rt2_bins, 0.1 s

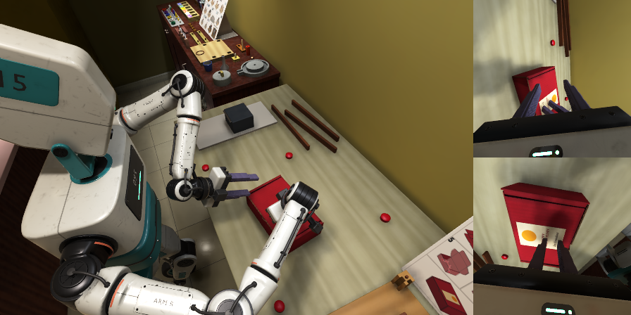R 531 -53 94, -9 41 -91, -96 -29 -4, 27. L 459 35 156, 81 24 -54, 52 16 84, 60. Base. Camera 382 -484 874, 6 67 -74, 97 -21 -11

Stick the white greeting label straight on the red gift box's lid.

0 128 123 139 128 128 128 201 128 128 128 128 128 128 136 128 128 128
